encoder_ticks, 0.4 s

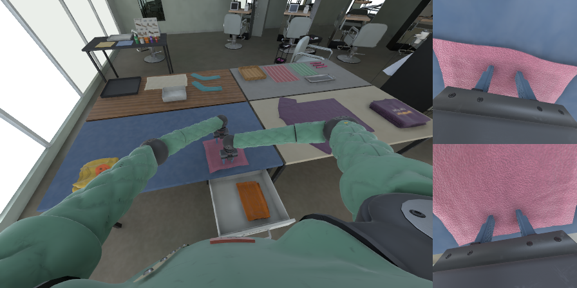R joints 61 44 -101 100 61 -65 65, 657 -212 816, 0 0 -100, 0 -100 0, 46. L joints 59 -5 -86 46 62 -74 54, 845 -204 816, 0 1 -100, 0 -100 -1, 47. Torso joints 917. Base. Head -12 50. Camera 142 -22 1671, 62 -13 -77, -21 -98 0
2740,2553,903,3189,2742,1312,2782,46,2715,1996,1075,2577,2749,1211,2659,47,917,0,0,2048,1911,2618

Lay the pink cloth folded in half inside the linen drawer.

2738,2551,902,3187,2740,1310,2787,38,2713,1993,1074,2569,2748,1213,2656,37,917,0,0,2048,1911,2617
